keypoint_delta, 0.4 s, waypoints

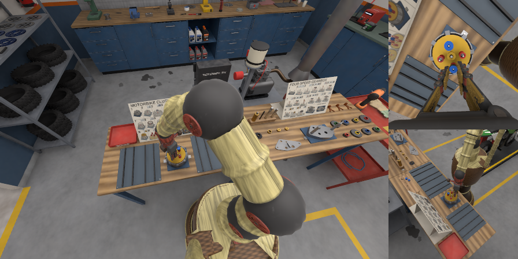R -135 807 355, 0 100 0, 75 0 -67, 21. Base. Camera 926, 0 83 56, 100 0 0

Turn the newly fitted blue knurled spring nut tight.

R499500500532500505469500495 B500500500
